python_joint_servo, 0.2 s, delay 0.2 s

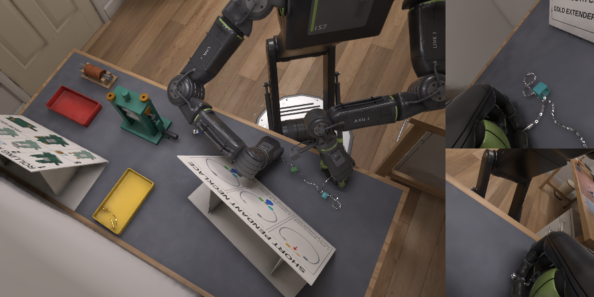R joints 39 49 -48 97 95 -101 -101, 348 -245 846, 0 -1 -100, -77 63 -1, 0, tips 18 35 106, 19 54 108, 7 45 62, -11 43 56, -22 42 51. L joints 65 -1 -93 86 32 -105 117, 449 -55 846, 0 1 -100, -85 -53 -1, 0, tips 18 -36 106, 19 -52 108, 7 -45 63, -10 -42 56, -22 -42 51. Torso joints 446. Base. Camera 778 -302 1871, -43 -7 -90, 10 99 -12
right.servo_j([0.674, 0.863, -0.841, 1.692, 1.662, -1.764, -1.771])
right.gripper.move(0.000)
right.move_thumb(0.018, 0.035, 0.106)
right.move_index(0.019, 0.054, 0.108)
right.move_middle(0.007, 0.045, 0.062)
right.move_ring(-0.011, 0.043, 0.056)
right.move_little(-0.022, 0.042, 0.051)
left.servo_j([1.130, -0.018, -1.619, 1.505, 0.561, -1.836, 2.047])
left.gripper.move(0.000)
left.move_thumb(0.018, -0.036, 0.106)
left.move_index(0.019, -0.052, 0.108)
left.move_middle(0.007, -0.045, 0.063)
left.move_ring(-0.010, -0.042, 0.056)
left.move_little(-0.022, -0.042, 0.051)
torso.move(0.446)
base.move(0.000, 0.000, 0.000)

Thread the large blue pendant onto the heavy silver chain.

right.servo_j([0.672, 0.863, -0.842, 1.690, 1.660, -1.761, -1.772])
right.move_thumb(0.018, 0.041, 0.105)
right.move_index(0.021, 0.047, 0.103)
right.move_middle(0.007, 0.045, 0.063)
right.move_ring(-0.010, 0.043, 0.056)
left.servo_j([1.127, -0.019, -1.622, 1.499, 0.562, -1.832, 2.045])
left.gripper.move(0.013)
left.move_thumb(0.017, -0.026, 0.108)
left.move_index(0.017, -0.066, 0.108)
left.move_middle(0.007, -0.044, 0.069)
left.move_ring(-0.010, -0.040, 0.061)
left.move_little(-0.021, -0.039, 0.055)
